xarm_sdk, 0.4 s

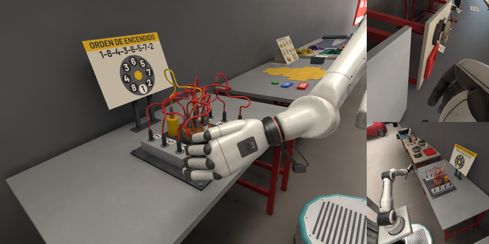R 483 768 996, 91 -3 -41, 3 100 -1, 15, tips 24 41 154, 24 93 156, 8 61 105, -14 57 94, -30 56 84. Base. Camera 178 1125 1328, 61 -67 -43, -76 -65 -7
arm.set_servo_cartesian([482.6, 767.8, 996.4, -178.9, 65.7, 179.3])
arm.set_gripper_position(95)
arm.move_thumb(24.0, 40.5, 154.2)
arm.move_index(24.3, 92.8, 155.9)
arm.move_middle(8.5, 61.4, 105.5)
arm.move_ring(-14.0, 56.9, 94.0)
arm.move_little(-30.2, 55.6, 84.2)
base.move(0.0, 0.0, 0.0)

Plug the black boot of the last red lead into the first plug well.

arm.set_servo_cartesian([483.6, 787.5, 1001.9, -179.9, 64.7, 179.4])
arm.set_gripper_position(96)
arm.move_thumb(23.4, 40.0, 154.1)
arm.move_index(24.1, 92.4, 155.8)
arm.move_middle(8.3, 61.7, 105.9)
arm.move_ring(-14.1, 56.9, 94.1)
arm.move_little(-30.5, 55.8, 83.6)
base.move(-0.1, 0.0, 0.0)
